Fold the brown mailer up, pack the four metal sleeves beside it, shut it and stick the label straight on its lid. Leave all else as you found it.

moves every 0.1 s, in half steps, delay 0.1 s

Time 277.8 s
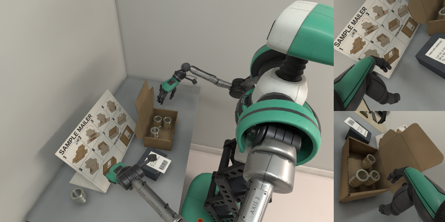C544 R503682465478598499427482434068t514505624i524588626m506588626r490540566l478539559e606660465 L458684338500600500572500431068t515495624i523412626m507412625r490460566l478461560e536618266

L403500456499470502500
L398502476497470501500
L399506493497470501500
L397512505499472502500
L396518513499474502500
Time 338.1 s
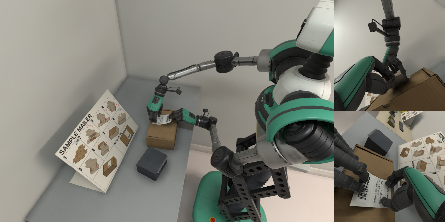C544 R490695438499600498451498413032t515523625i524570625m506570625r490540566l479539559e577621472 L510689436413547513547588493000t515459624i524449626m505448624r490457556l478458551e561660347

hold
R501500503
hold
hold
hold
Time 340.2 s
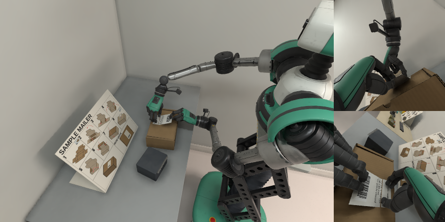C544 R490695438499600498452498412030t516523624i524570625m506566624r490540564l479539558e577622470 L511689436413547513547588493000t515461624i524448626m506448625r490457556l478458551e561660347

Rt500515497m500498499r500500497l501500498 Lt500502500i500496500m500496500
Rt500501500i500500501m500502501r500500497l501501498 Lt501506500i500492500m500494501r500501502l500501503
R504526508t499485504i501509503m501509503r500500502l500500502 Lt500508500i500494500r500502506
Rt499483503i502512503m501511503r500499503l500500502 Lt500507500m500496500r500501505l501502506
R506528508t498481503i502513503m501511503l499499502 Lt499505500r500501503l500501504
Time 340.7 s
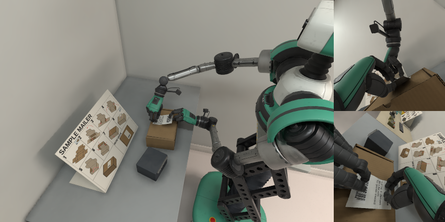C544 R489696437499600497452497412011t517537622i523562623m506564623r490540563l479540556e577622470 L511689436413547513547588493013t516468624i524440626m506441626r490459560l478459553e561660347

R504530506t498481503i502514503m500510503r500500502l500500502 Lr500500502l500500503
Rt498483503i502513503m500509503 Lr500500502l500500502
Rt497482503i502514503m500509503 Lt500499500r500500502
Rt497482503i502515503l500500501 Lt500498500r500500502
Rt497482502m500508503r500500501 Lt500497499r500500502l501500501
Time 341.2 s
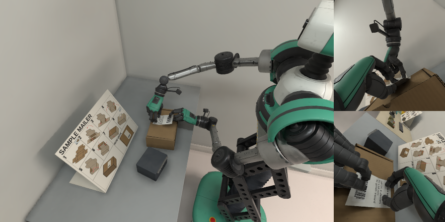C544 R489695438498600498452497412026t516528623i524567625m506570625r490540565l479540559e577622470 L511689436413547513547588493017t515472625i524440626m506439625r490459563l478460558e561660347

Rt497483502i501514502
R505532504t497483502m500506503 Lt500498499r500501501
R503530503i501513501 Lt500498500r500501501l500501501
Rm501504502 L497504501
Rt497487501 L501508503t500498500
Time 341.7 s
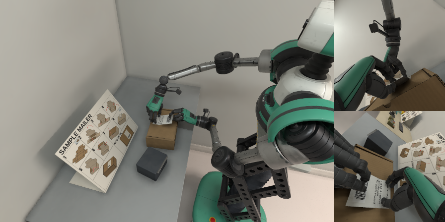C544 R489695438499600498452497412038t515521625i524577626m506571626r490540566l479539560e577622470 L511689436413547513547588493014t515469624i524440626m506439625r490460566l479461559e561660347

Rt497489500i501502500 L503510503500502500500t500499500
Ri500496500 L504508501
Rt497491500i499491499m500505502 L506506502
R508530509i499489499 L508504503
Rt497493500i499488498 L509504503
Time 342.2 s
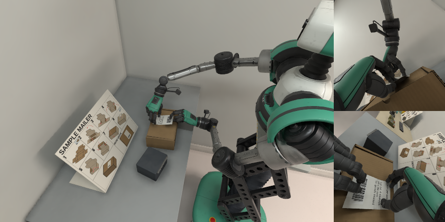C544 R489695437499600498452498413040t515519625i525578626m506570625r490540566l479539560e576622470 L512691436413547514546588493014t516468624i524440626m506439625r490460566l479461560e562660347

Rt497494500i499488498 L512502502
Rt497495501i498487498 L510502501
Rt497497501i498485498 L508504501
R507530511t497498501i498484497 L508504501
Ri498482497 L504502501
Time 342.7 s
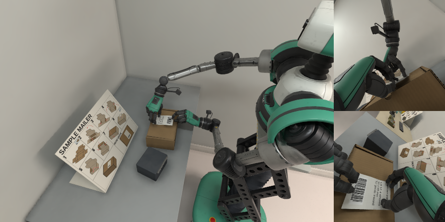C544 R489695437499600498452498413040t515519625i524577626m506570625r490540566l479539560e576622470 L516691435413547514546588493013t515467624i524440626m506439625r490460566l479461560e563661347

Rt497500500i498481496 L499502502
Ri498480496
Rt498502500i498479495
Rt498503500i498478495m501506502
Rt498504500i498477494
Rt498505500i497476494 L496502505
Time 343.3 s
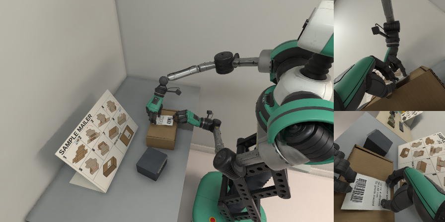C544 R489695437499600498451498413040t515518625i525576626m506570625r490540566l479539560e576622470 L516691435413547514546588493013t515467624i524440626m506439625r490460566l479461560e563661347

Rt498506500i497475493 L496504507
Rt498507499i497474492 L493504508
Rt498508499i497473492
Rt499510499i496472492
Rt498507499i500507503
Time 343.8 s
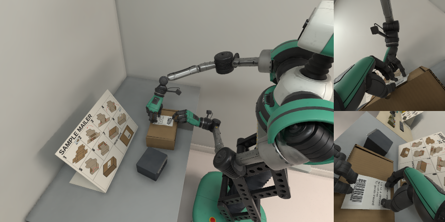C544 R489695438499600499452498413026t515522625i522552619m507574625r490540566l479539560e577622470 L516692436413547514546588493013t515467624i524440626m506439625r490460566l479461560e563661348

Rt498506499i502517506m499500502
Ri502518506m499498502 L500502500
Rm499497501 L513502498
Rm499496502 L532500494e504504493
Rt499505499m500496501 L551492486e506508483
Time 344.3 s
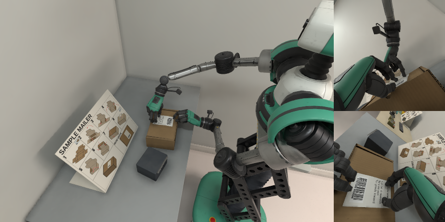C544 R490695438498600498452497412033t514524624i523569626m507575626r490540566l479539560e577622471 L519692435413547514546588493013t515467624i524440626m506439625r490460566l479461560e564662347

Rm500495501 L553478468e502510465
Rm500495501 L537464443
Rt500505499m499494501 L516464442
Rm499493500 L503482467
Rm499493500
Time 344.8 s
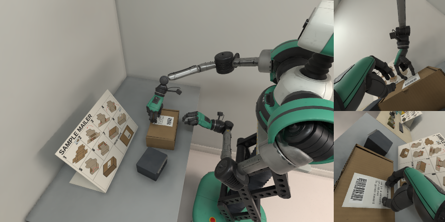C544 R489695438498600498452497412032t514524624i523569626m507573626r490540566l479539560e577622470 L529685425413547515547588493013t515467624i524440626m506439625r490460566l479461560e562663336

hold
Rt501503500i500501500m500494501
hold
hold
Rt501501500m500497500 L494500500
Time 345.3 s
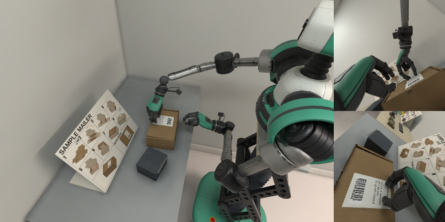C544 R489695438498600497452497412028t514526624i524570626m506569625r490540566l479539560e577622470 L529684424413547514546588493013t515467624i524440626m506439625r490460566l479461560e562663335

Rt501501500
Rt501500500i500500499m500498500
hold
Rt501499501m500499501
Rt501498501
R506522506m500500501
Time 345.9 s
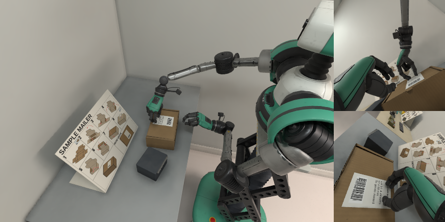C544 R489695438498600498452498412028t515526624i524570625m506568625r490540566l479539560e577622470 L529684424413547514546588493013t515467624i524440626m506439625r490460566l479461560e562663334

R509516505t501497501i500500501
R511514504m500500501
R516514503t502496501m500501501
R522514503t502495501
R525514500t502495501 L500500500
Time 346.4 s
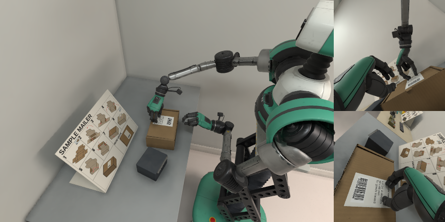C544 R491695438498600498452498412029t515526624i523570626m506568625r490540566l479539560e578622473 L529684424413547514547588493013t515467624i524440626m506439625r490460566l479461560e562663334

R528514497
R533514496t501497501m501502501
R537514496t499500500i501500500
R544514496t500501500
R549514493t502500500m501502501
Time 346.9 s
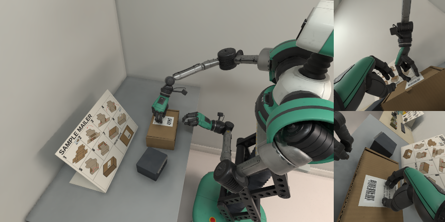C544 R498695437498600499452498412031t513523625i524570626m506569625r490540566l479539560e583621479 L529684424413547514546588493013t515467624i524440626m506439625r490460566l479461560e562663334

R551514494t503500500
R555512494m500502501
R555512494m500503501
R540512495
hold
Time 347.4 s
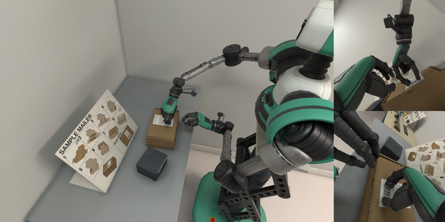C544 R510695435498600499452498412030t515525624i524570625m506570625r490540566l479539560e592620488 L529684424413547514546588493013t515467624i524440626m506439625r490460566l479461560e562663334

Rt501498500
Ri499500500
R504508499t501496500i499503500m500504501 Lt500503500i500497499m500497500
R504496499t501490500i499509500m500511501 L503498499t500508500i500491499m500491500
R504478499501500498500t501486500i500514500m500515501 L503496497t500513500i500486500m500486500e508504494
R502462505t500492500i500509500 L503494497t500516500i500483500m500484500e513506492
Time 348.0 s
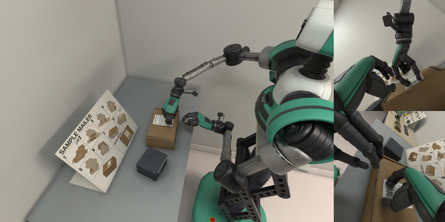C544 R511694435499600498452498412043t516518624i523575625m506577626r490540566l479539560e594619489 L529684424413547514546588493023t515472624i524434625m506434625r490460566l479461560e563663334

R505456516t499497500i500503500m500502499 L504494495t500512500e513506492
R510456539t499501500i500499500m500497499 L504494495i500494500e507504492
R517456563 L502496494
R522456584 L503496497
R525460593e547478531 L503494497
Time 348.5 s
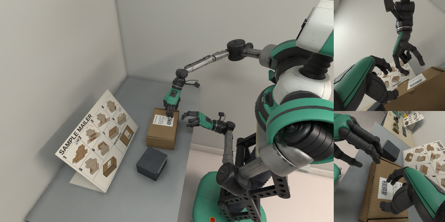C544 R514684443499600499452499412053t515513624i523581625m506581625r490540566l479539560e599615494 L529683422413547514547588493051t515486624i524420625m506420625r490460566l479461560e564664332

R526464598e546480526 L503494497
R525468593e537482521 L504494495
R517478561
hold
R499498502
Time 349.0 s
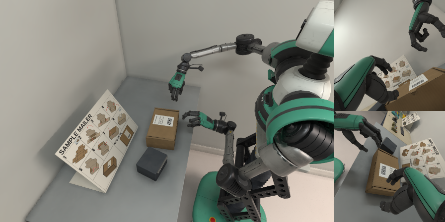C544 R520675466499600499452498412053t515513624i523581625m506581625r490540566l479539560e610610500 L530681422413547514546588493052t515487624i524420625m506420625r490460566l479461560e564664331

hold
hold
hold
L503498499
L505498498
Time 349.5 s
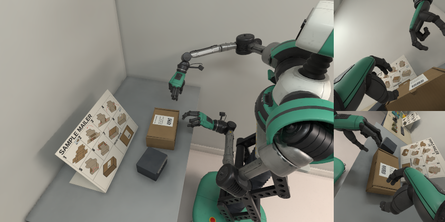C544 R520675467499600499452499412053t515513624i523581625m506581625r490540566l479539560e610610500 L530681422413547514546588493052t515487624i524420625m506420625r490460566l479461560e564664331

hold
hold
hold
hold
hold
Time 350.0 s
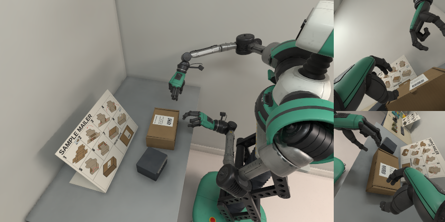C544 R520675467499600499452499412053t515513624i523581625m506581625r490540566l479539560e610610500 L531681421413547514546588493052t515487624i524420625m506420625r490460566l479461560e564664331

hold
hold
hold
hold
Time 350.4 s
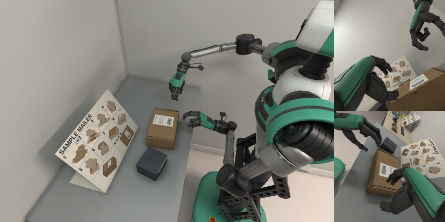C544 R520675467499600499452499412053t515513624i523581625m506581625r490540566l479539560e610610500 L531681421413547514546588493052t515487624i524420625m506420625r490460566l479461560e564664331

R500500500
done
